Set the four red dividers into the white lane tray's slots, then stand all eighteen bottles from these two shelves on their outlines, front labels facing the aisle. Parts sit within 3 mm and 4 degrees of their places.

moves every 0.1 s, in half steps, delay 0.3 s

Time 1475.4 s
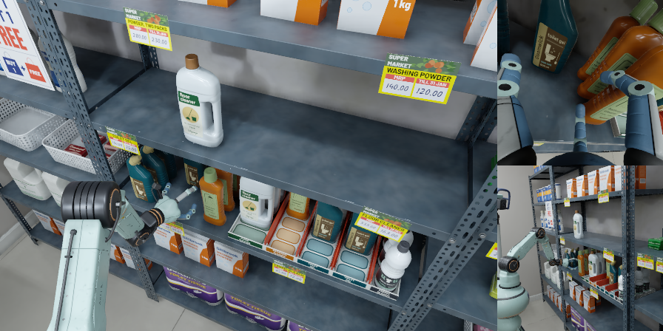C543 R443737465554525580583500444105t500404640i537521646m463522647e413643378

R590498446500500500500
R596500450
R600498455
R599498459500498500500
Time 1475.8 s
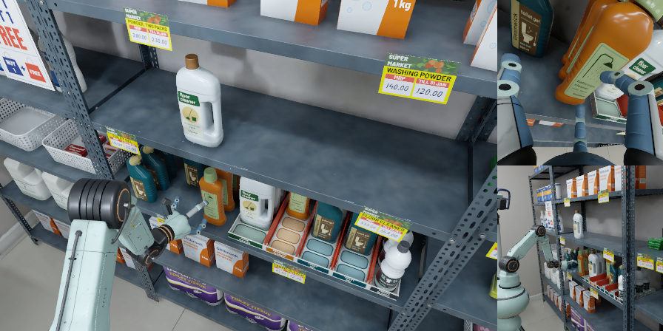C543 R456737450554525580583499444105t500404640i537521646m463522647e421639374

R599498461
R599498461
R603496463
R600496465
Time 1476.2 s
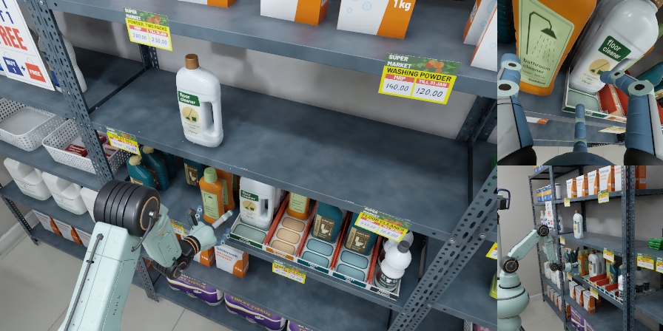C543 R477737439553525581584500445105t500404640i537521646m463522647e437637369

R598496466500500500500
R596498468
R598498466500498500500
R598498466
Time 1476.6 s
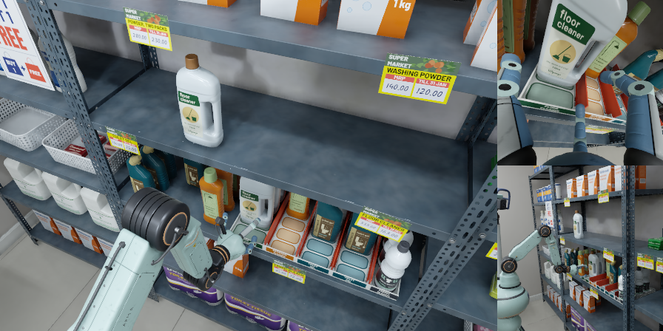C543 R499736431553525581584499445105t500404640i537521646m463522647e453637362

R594498468
R588498471
R590498472
R593496474
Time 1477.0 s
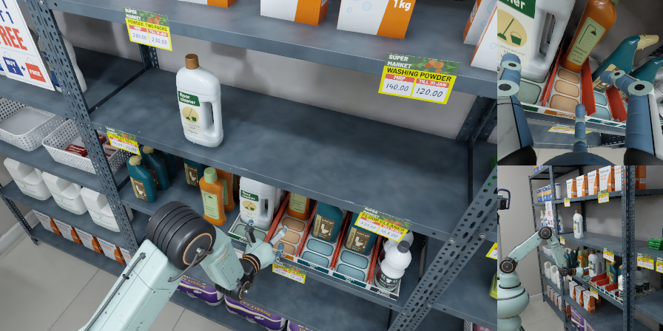C543 R521735423552525582584499446105t500404640i537521646m463522647e465638353

R597498480
R594500488500500502500
R574498500
R549498509
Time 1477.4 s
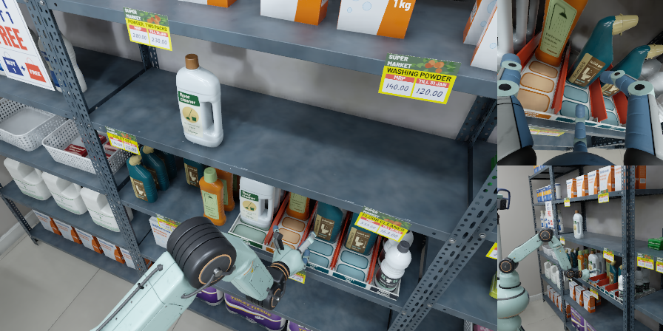C543 R541735417552525581584499446105t500404640i537521646m463522647e475642346

R521498508
R506498503
hold
R500500500
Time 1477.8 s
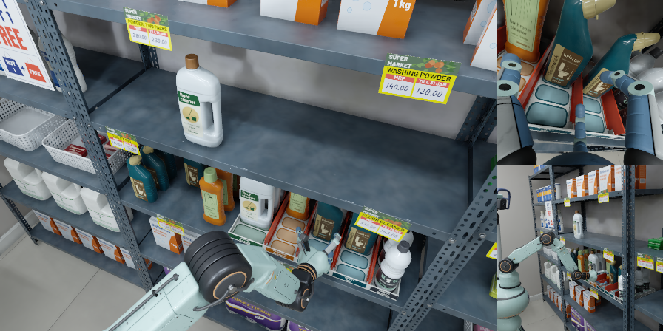C543 R558735416552526581584500446105t500404640i537521646m463522647e482647343

Rt500504502i498500500m501499499
Rt500494496
hold
hold
Rt500497498
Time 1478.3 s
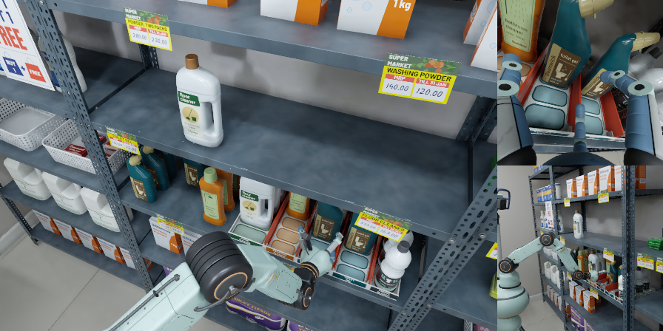C543 R559735417552526581584500446103t500406641i537521647m463521647e482648343

hold
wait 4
R510500519
R520502536
R525504547
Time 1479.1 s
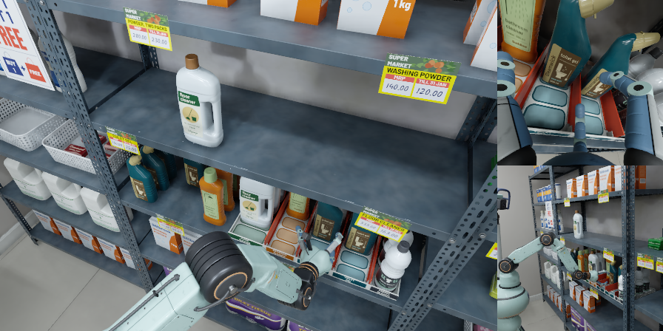C543 R559735417552526581584500446108t500398636i536521647m464521646e482648343

R529504551
R529502551500502500500
R527500545
R524500539
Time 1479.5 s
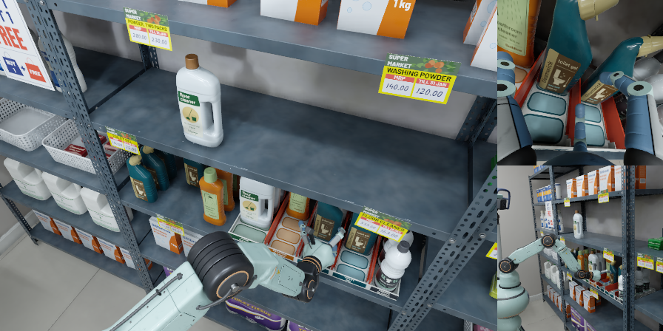C543 R562735423552526581584500446108t500398636i536521647m464521646e482651346

R523502533
R521504524
R516506516
R509504507
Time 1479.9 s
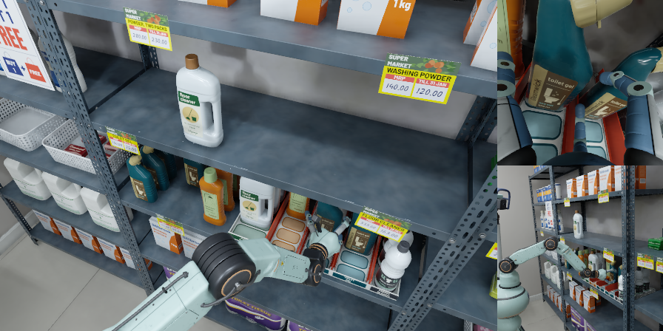C543 R569735433553526581584499446108t500398636i536521647m464521646e483658350

hold
hold
Ri500502500
R502500500m508495500
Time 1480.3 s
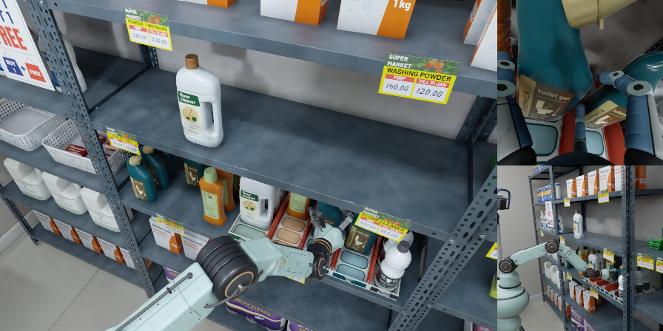C543 R572736437553526581584499446107t500398636i536520646m464521646e484663351

Ri490496500m511494501
Ri489495501m511494501
Rm511494500
Ri494498501m509495499
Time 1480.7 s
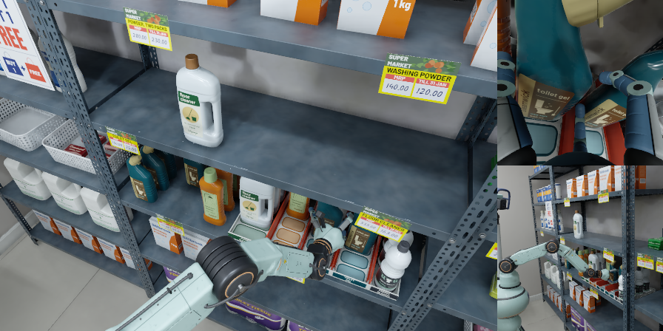C543 R572736437553526581584499445106t500398636i536520646m465520646e484663351

Ri495498500
Ri494498500
Rt500499500i495498500m502499500
Rt500497498
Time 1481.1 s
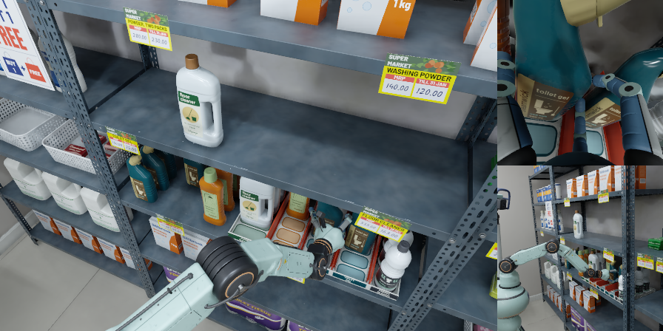C543 R573736437553526581584499445089t500397635i526515647m478513647e485663351

hold
Rt500501500
hold
Rt500502501
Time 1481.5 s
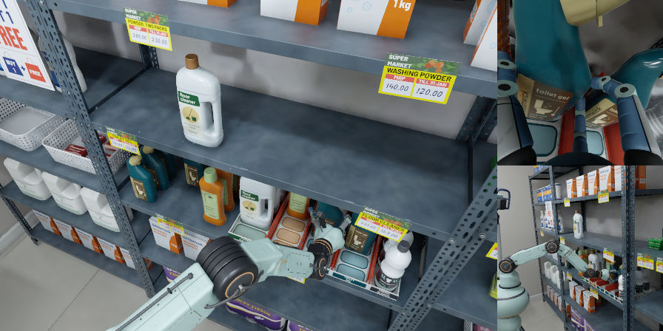C543 R573736437553526581584499445084t500395634i520512648m482511647e485663351

Rt500519511
Rt500525511
Rt500527511
Rt500529508i499499500m501496499
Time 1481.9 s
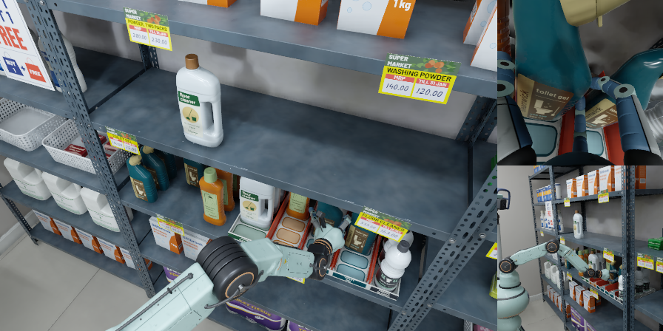C543 R573736437553526581584499445082t500397635i520512648m482511647e485663351

Rt500535507m502489498
Rt500540506m503483496
Rt500535505m507478493
Rt500529506m509476492
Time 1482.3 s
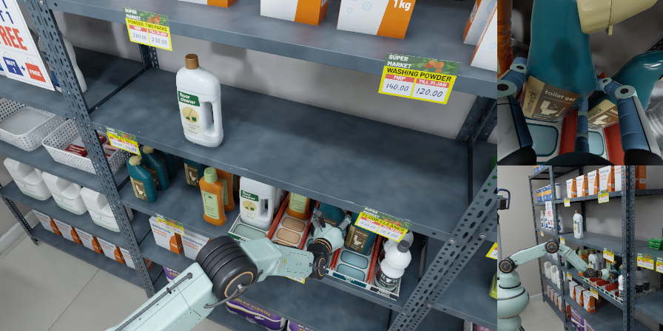C543 R572736438553526581584500446075t500416644i519517648m481518648e484663351

Rt500522507m509476492
hold
hold
hold
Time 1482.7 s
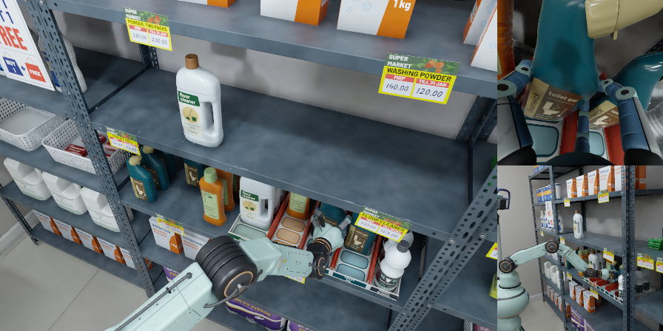C543 R572736438552526581584500446074t500421645i519520649m480520648e484663351

hold
R504498496
R504492496
R506492499
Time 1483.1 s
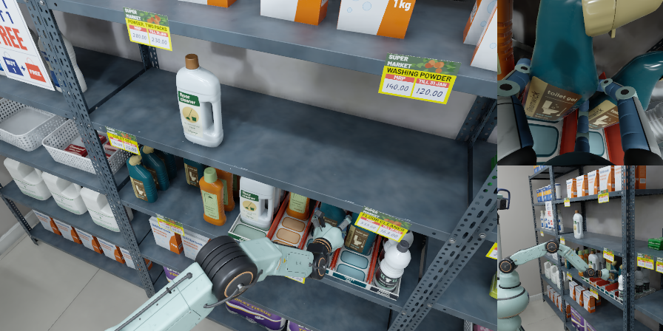C543 R572736438552526581584500446075t500418645i519520649m480519648e484663351

hold
hold
R502496498
hold
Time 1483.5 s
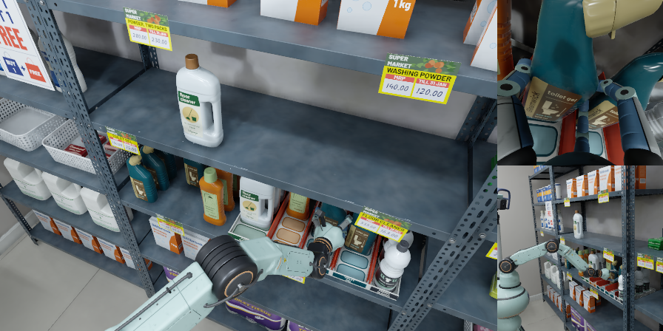C543 R572735438553526581584500446075t500419645i518520649m480520648e484662351

hold
hold
R500494496
R497492494500500498500
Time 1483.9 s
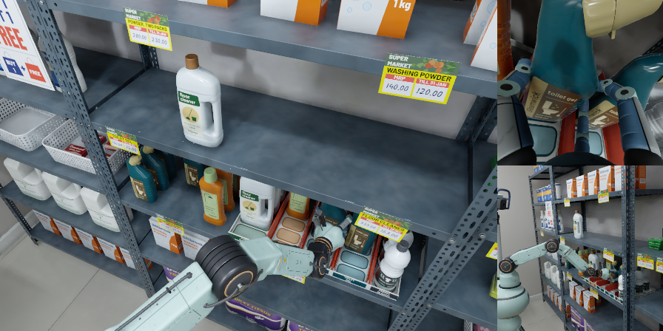C543 R572735438553526581584499446075t500419645i518520649m480520648e484662351

R493488489500500496500
R488482485498500496500
R485476476
R481472468500500498500
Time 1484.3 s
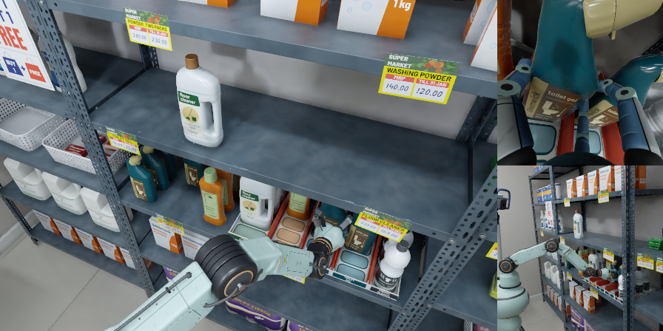C543 R572734437553526581584499445075t500419646i518520649m479520648e484661351

R480472462
R480472460
R480472460
R478472461
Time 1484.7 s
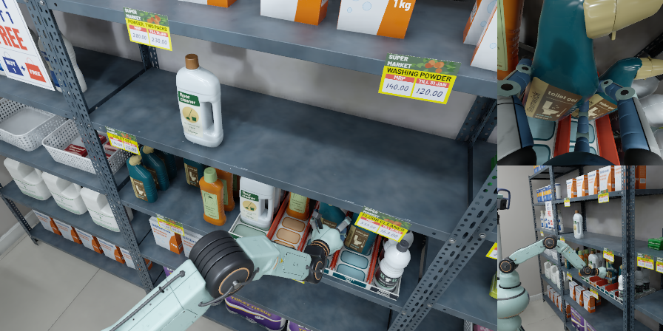C543 R569729431554525580584496445075t500419646i518521649m479520648e482654349

R468470476
R456470493
R445472504
R437478509
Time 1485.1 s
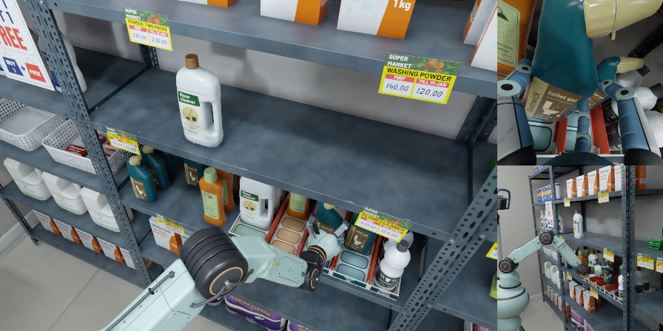C543 R564724422554525580584496445075t500419646i518521649m479520648e479645344

R426484512502498500500
R416490513
R410494512500498502500
R408498514
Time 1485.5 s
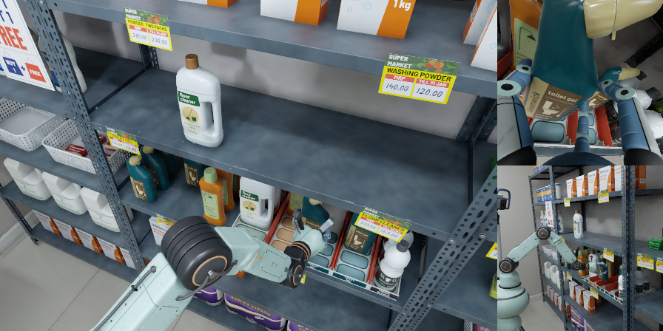C543 R551718424554525581584496446075t500420646i518521649m479520648e472637344

R410500514
R412500514
R416500513502498500500
R418502513
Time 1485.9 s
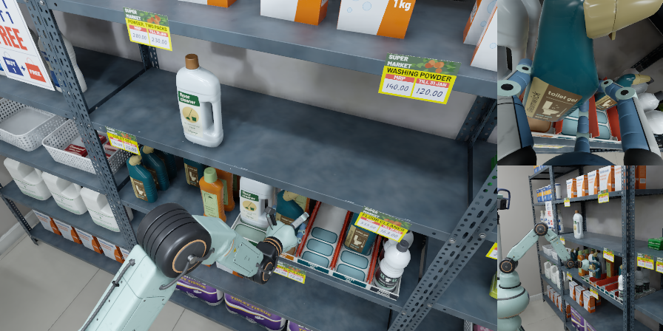C543 R531718427553525581584496446075t500419646i518521649m479520648e463630346

R420502513
R420504513500498500500
R412508514
R404508516
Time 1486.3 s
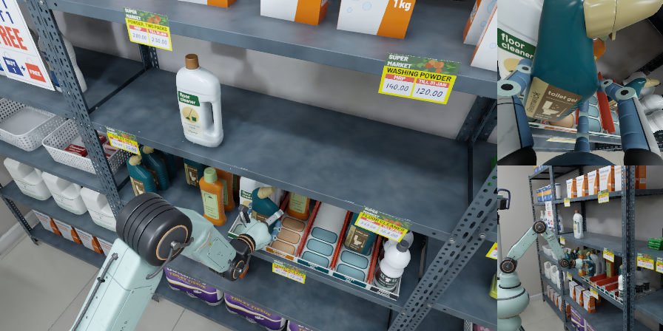C543 R512719430552524582585496447075t500420646i518521649m479520648e454627349

R398510517
R395512521502498502500
R397512523
R401510525
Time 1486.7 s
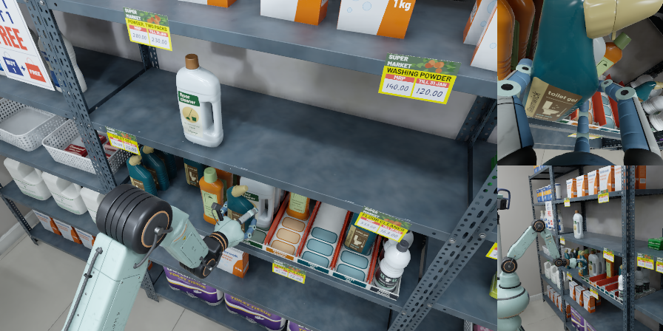C543 R492721433552525582585496448075t500420646i518521649m479520648e445625354

R400512531
R405512540
R412512549500498502500
R421510556
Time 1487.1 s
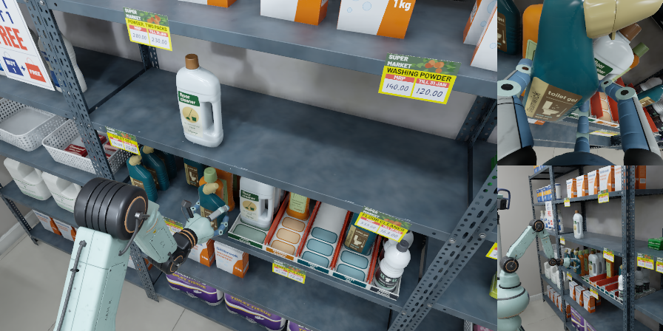C543 R470724439551524583585497448075t500420646i518521649m479520648e433626360

R435510563
R450508573
R467508585
R477508596
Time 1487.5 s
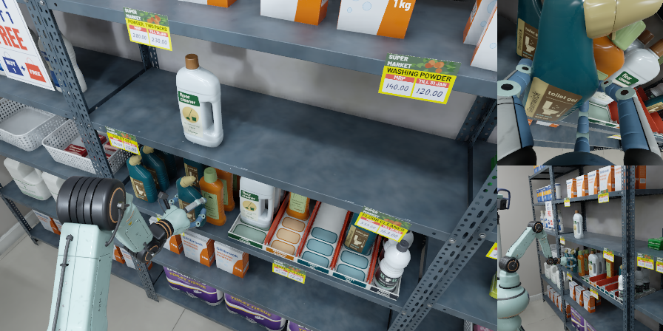C543 R451727451551525583586497449075t500420646i518521649m479520648e420630367

R485508601502500500500
R491508598
R495508578
R498508556
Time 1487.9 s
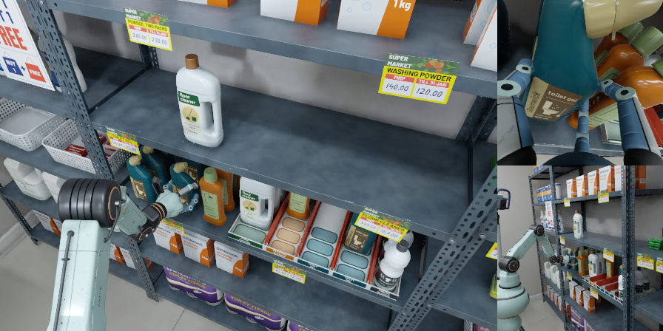C543 R444729471551525583586497448075t500420646i518521649m479520648e415638374

R501514530
R501520510
R502520500
R502518498
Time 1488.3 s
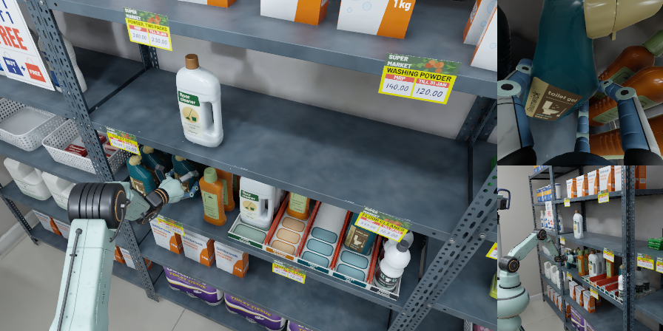C543 R443732487551524582585497448075t500420646i518521649m479520648e413648381

hold
R500502498
hold
hold
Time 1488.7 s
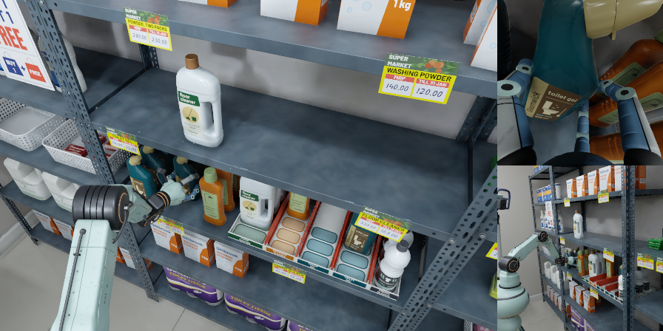C543 R443736487551524583586497448075t500419646i518521649m479520648e414652383

hold
hold
hold
Rt500490497i513508500m486508500
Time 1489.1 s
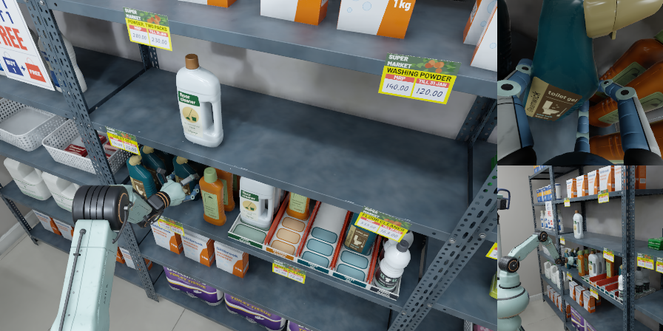C543 R443736487551524583586497448075t500419646i518521649m480520648e414653383

Ri513504500m487505500
Rt500489496i512502499m486503499
R500502502t500488494i512504499m487505499
R500500502i507501499m494501499
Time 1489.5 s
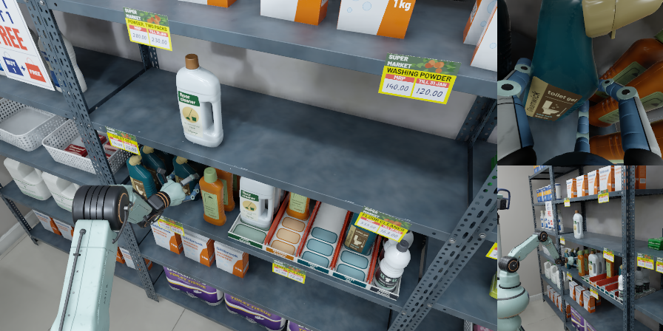C543 R443736487551524583586497448084t500415645i523523649m476522648e414653383

Ri505499499m497499499
Rt500499500i502497499m500496500
R500500500498502500500t500501501i501497499m500497500
Rt500503501
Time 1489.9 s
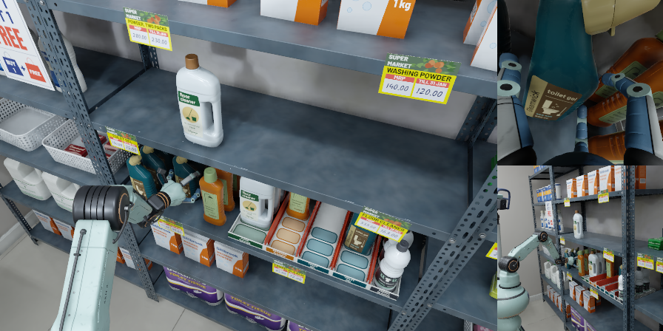C543 R443737487551524583586497448109t500401639i536526648m463526647e414653383

R500500500500500500500t500503501
R500500500t500502501
hold
R498500496m500499499
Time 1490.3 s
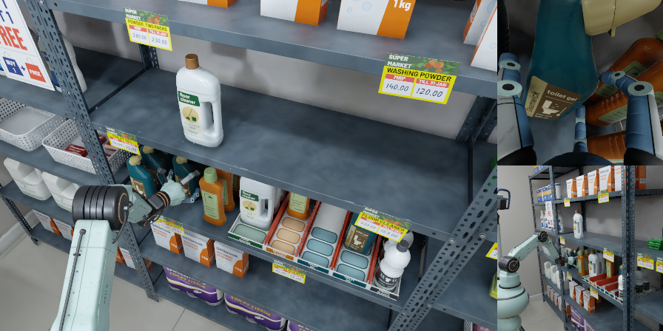C543 R443737487551525582585497448106t500403639i537522647m462522647e413653383

R492500477
R485498456
R481500436
R484500424
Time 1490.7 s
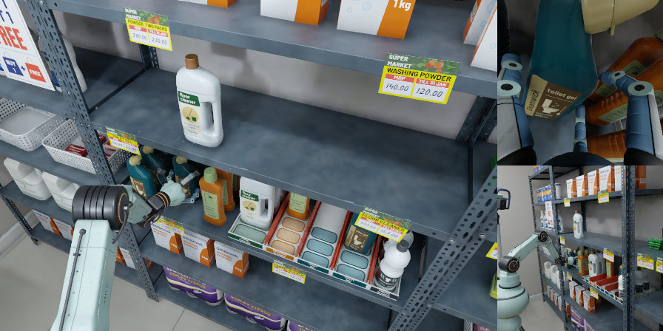C543 R443737486551524582585497448105t500404640i537522647m463522647e413653383

R506502412500502500500t500499499
R528502407
R548500413
R561500424500504500500
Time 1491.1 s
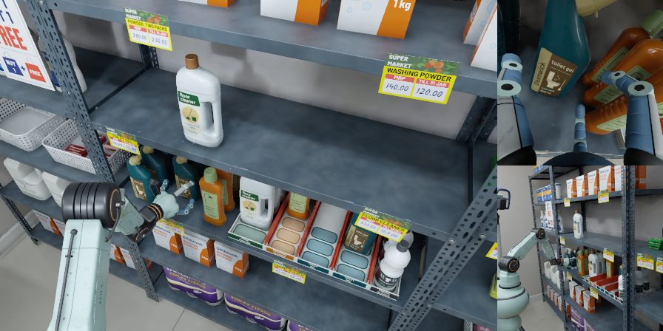C543 R439737474551525583585497448105t500404640i537522647m463521646e412646379

R574500434
R585500443
R594500448500502502500
R598498452
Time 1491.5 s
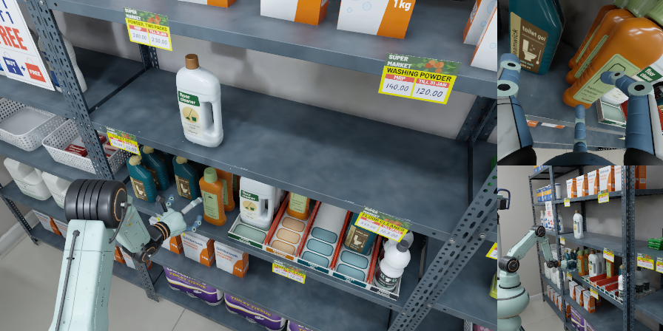C543 R450737453552525582585498447106t500403639i537522647m463521646e417640375

R599498457
R601500459500502500500
R601498459
R603498459500502500500
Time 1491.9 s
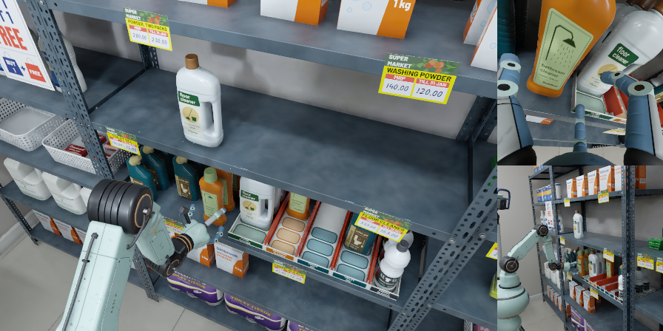C543 R471737441552525581584498446106t500403639i537522647m463521646e431637371

R601498461
R601498463500502500500
R600498465
R601500463500502500500
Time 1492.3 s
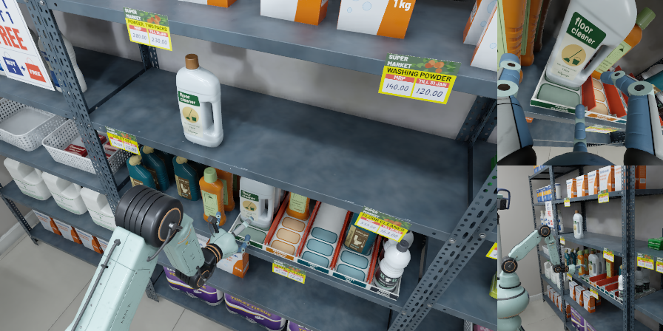C543 R494736432553525581584498445106t500403639i537522647m463521646e447637365

R601498463
R603498463500502502500
R598498465
R594498464500502500500
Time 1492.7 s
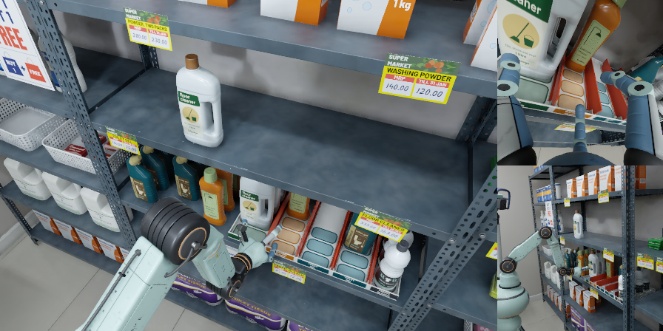C543 R516736424554525580583498444106t500403639i537522647m463521646e461638357

R596498464
R598498465502502500500
R596498466
R592498468500502500500
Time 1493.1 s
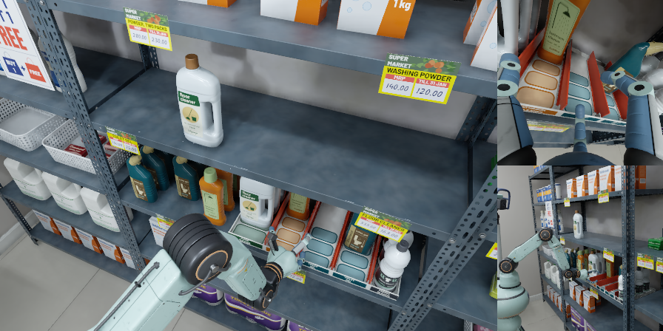C543 R538736416555526580583499444106t500403639i537522647m463521646e472640348

R592498470
R592498472500502500500
R595498476
R592498484500502500500
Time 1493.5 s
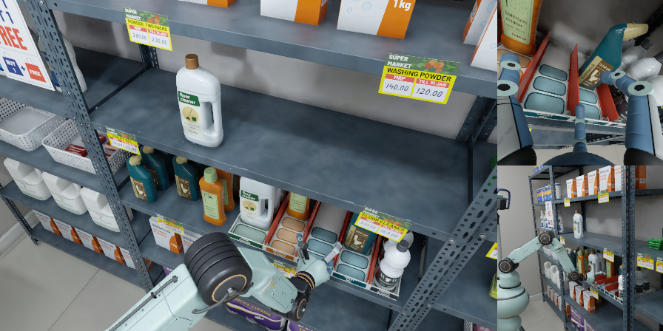C543 R559735408556525579582499443106t500403639i537522647m463521646e482645341

R575500498
R549500509500502502500
R523498509
R506498503
